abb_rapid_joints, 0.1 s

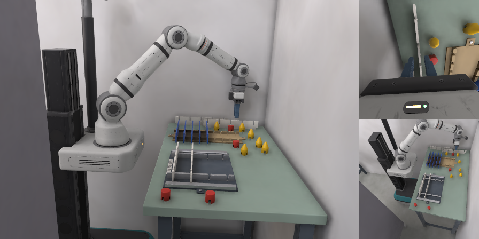R joints -25 39 81 0 61 25, 623 261 74, 0 0 -100, 1 -100 0, 25. Torso joints 437. Camera 423 -1237 458, -6 96 -27, 100 6 2
MoveAbsJ [-24.9,38.7,80.6,0.1,60.7,24.5], vmax, fine, tool0;
g_MoveTo 25.5;
Set_torso [436.9];

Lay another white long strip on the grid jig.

MoveAbsJ [-24.7,40.5,81.1,0.1,58.4,24.4], vmax, fine, tool0;
